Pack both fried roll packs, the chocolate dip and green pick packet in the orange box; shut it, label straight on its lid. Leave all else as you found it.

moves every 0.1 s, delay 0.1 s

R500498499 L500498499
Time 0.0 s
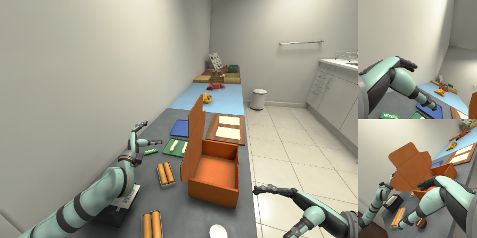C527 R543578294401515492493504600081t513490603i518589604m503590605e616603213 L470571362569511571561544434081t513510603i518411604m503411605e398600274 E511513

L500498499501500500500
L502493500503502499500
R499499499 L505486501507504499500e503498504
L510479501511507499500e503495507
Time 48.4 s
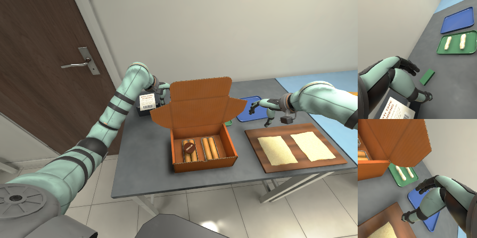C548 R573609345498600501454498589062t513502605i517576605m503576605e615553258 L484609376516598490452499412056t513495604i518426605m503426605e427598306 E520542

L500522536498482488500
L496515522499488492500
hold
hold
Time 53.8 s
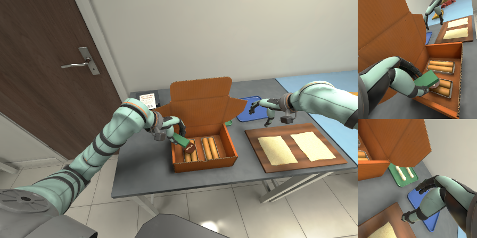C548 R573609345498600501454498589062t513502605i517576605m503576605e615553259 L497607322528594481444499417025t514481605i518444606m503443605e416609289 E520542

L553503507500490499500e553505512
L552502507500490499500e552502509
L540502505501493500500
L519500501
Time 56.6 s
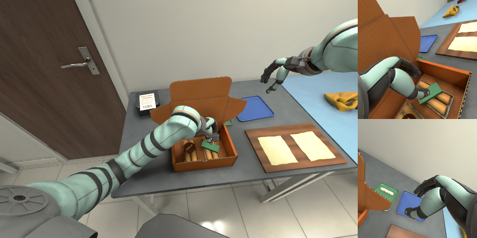C548 R566569348475596508512495599038t513514604i517564605m503565605e613529258 L526610327532594487459501409036t512486605i518437606m504438605e443611294 E520542

R492460501502516507500t500501500i501500500m500499500 L516448501501503499500m500499500
R495480500501508503500t500499500m500501500 L520449501501503499500
Ri500503500 L522451502
Rm500501500 L523451504501500499500
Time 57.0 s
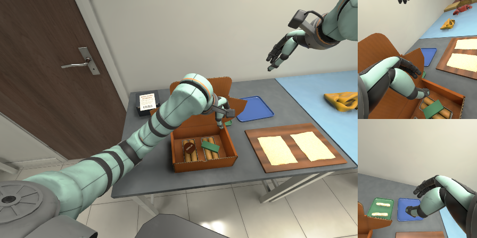C548 R563553349468593518535494594034t513516604i518563605m503563605e611520258 L533587328532594486455502411037t512486605i518436606m504436605e456599305 E520542

L519452509502499499500
L513453516502497499500e522463515
L503457525501496498500e514468513
L491465534501496498500e502475512
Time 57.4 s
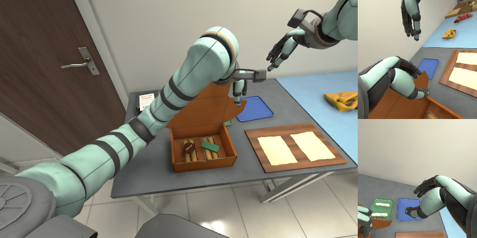C548 R562553349469593518535494594037t513515604i517564605m503564605e610520257 L541567333533594488457504410037t512486605i518436606m504436605e467583314 E520542

L481474540502495498500
L473482542502495499500
L468487541501496499500
L466491539501497499500
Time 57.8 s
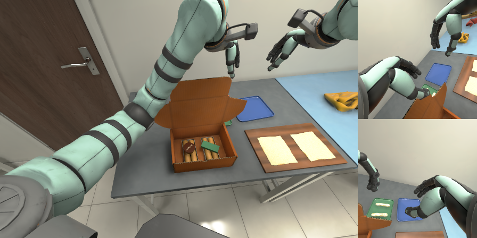C548 R562553349469593518535494594037t513515604i517564605m503564605e610520257 L535555350535593492463506407037t512486605i518436606m504436605e465573319 E520542

L473494529501497499500
L487497513
L497498502
hold
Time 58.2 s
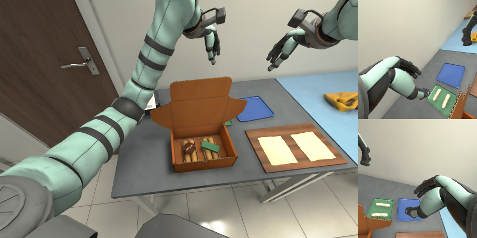C549 R562553349469593518535494594037t513515604i517564605m503564605e611520257 L524553362537593493466507406037t512486605i518436606m504436605e459571321 E520542

hold
hold
hold
hold
hold
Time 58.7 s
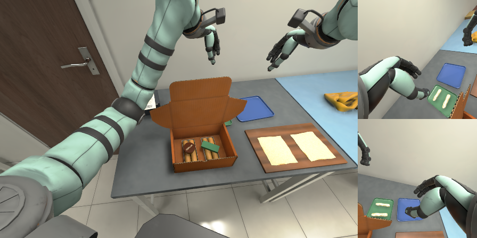C548 R562553349469593518535494594037t513515604i517564605m503564605e610520257 L524553362537593494467507406037t512486605i518436606m504436605e459571321 E520542

B499498504
B497491514
R499498498 B493482529
B490473544
